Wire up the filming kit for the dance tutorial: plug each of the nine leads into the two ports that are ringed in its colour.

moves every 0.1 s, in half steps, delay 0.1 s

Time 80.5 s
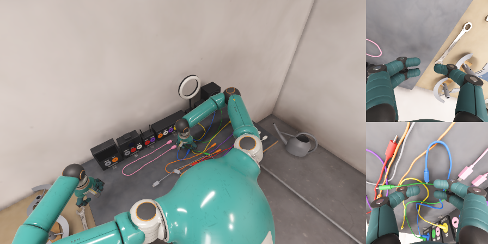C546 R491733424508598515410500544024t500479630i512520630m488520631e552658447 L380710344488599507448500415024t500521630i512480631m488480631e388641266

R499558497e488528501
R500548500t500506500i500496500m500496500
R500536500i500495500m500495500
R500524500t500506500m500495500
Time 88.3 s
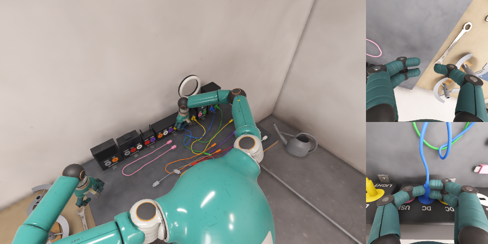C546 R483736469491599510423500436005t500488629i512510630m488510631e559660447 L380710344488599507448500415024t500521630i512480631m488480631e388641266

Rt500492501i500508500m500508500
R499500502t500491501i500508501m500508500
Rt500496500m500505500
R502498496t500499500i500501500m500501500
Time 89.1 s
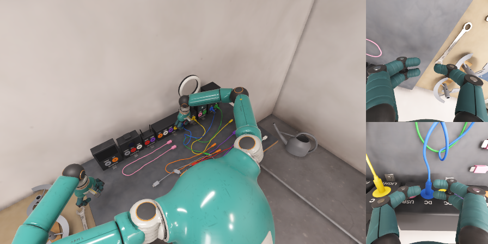C546 R486731467491599511423500437022t500480629i512519631m488519630e562658447 L380710344488599507447500415024t500521630i512480631m488480631e388641266

R582482514500536500500e569476486
R604494523500550500500e578474479
R614500525500562500500
R617500524502572501500
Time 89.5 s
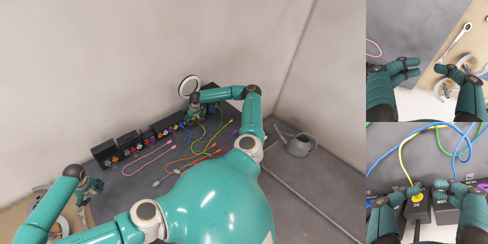C546 R505727471494599514407500463024t500479629i512520631m488520630e576653444 L380710344488599507447500415024t500521630i512480631m488480631e388640266

R617502524502576501500
R616500526502578501500
R616500526501578498500
R614500525501574498500
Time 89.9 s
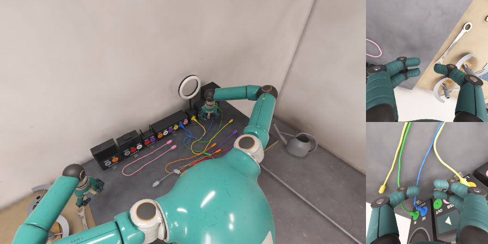C546 R531727477502599516402499520024t500479629i512520631m488520630e593650437 L380710344488599507448500415024t500521630i512480631m488480631e388640266

R616504526501570498500
R613510527501564498500
R602516524501550498500
R580520518501534498500
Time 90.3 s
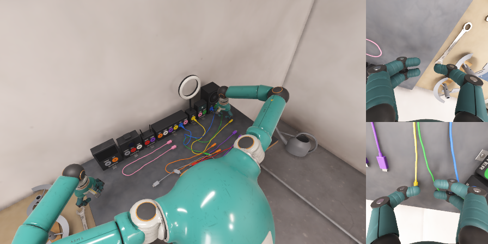C546 R556729483511599513424500565024t500479629i512520631m488520630e603648430 L380710344488599507447500415024t500521630i512480631m488480631e388640266

R557518511501518498500
R536512508
R518506504500502500500
hold
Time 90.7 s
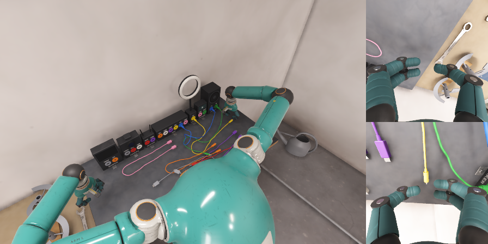C546 R567732485513599512433500574024t500479629i512520631m488520630e607648427 L380710344488599507448500415024t500521630i512480631m488480631e388640266

R502500501
hold
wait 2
R496526498
R495552497
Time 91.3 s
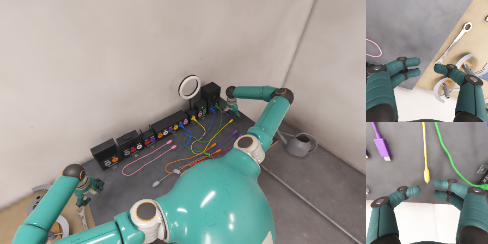C546 R567733485513599512433500574024t500479629i512520631m488520630e607648427 L380710344488599507448500415024t500521630i512480631m488480631e388640266

R496556498e485510513
R500548500t500505500i500496500m500496500
R500534500i500495500m500495500
R501526498t500505500i500495500
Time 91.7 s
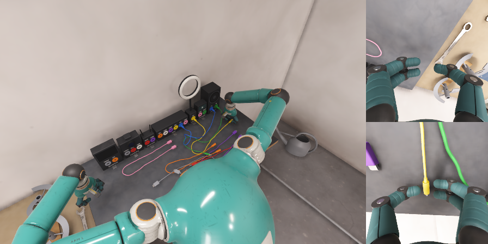C546 R566744485513599511433500574020t500481629i512519631m488518630e604651430 L380710344488599507448500415024t500521630i512480631m488480631e388640266

R500514500t500503500i500495500m500495500
Rt500503500i500496501m500495500
Ri500496501m500495500
Rt500503500i500497501m500495500
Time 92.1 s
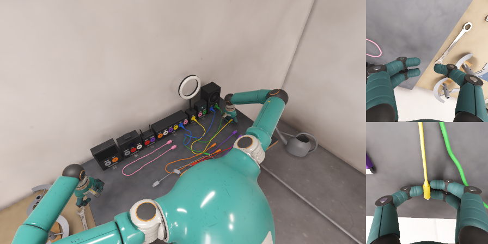C546 R566746485512599512433499574010t500485629i512513629m488513631e603652431 L380710344488599507448500415024t500521630i512480631m488480631e388640266

Rt500498500i500497502m500501500
Rt500502498i500499500m500497498
Rt500510494i500493497m500491495
Rt500518488i500488493m500485491
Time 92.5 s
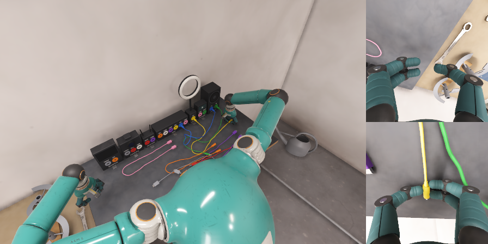C546 R566746485512599512433499574009t500485629i512511629m488511630e603652431 L380710344488599507448500415024t500521630i512480631m488480631e388640266

R503506499501498498500t500518488i500486493m500485491
Rt500517488m500485491
hold
R502502496t500517488m500484491
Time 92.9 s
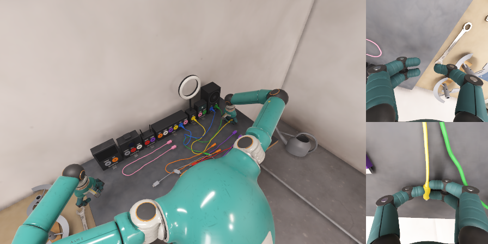C546 R566746485512598513433499574005t500488628i512511628m488510630e603652431 L380710344488599507447500415024t500521630i512480631m488480631e388640266

R500484496
R495460496498498499500
R477438492498490499500t500517489m500485491
R458434482497480496500t500514492i500489495m500487494
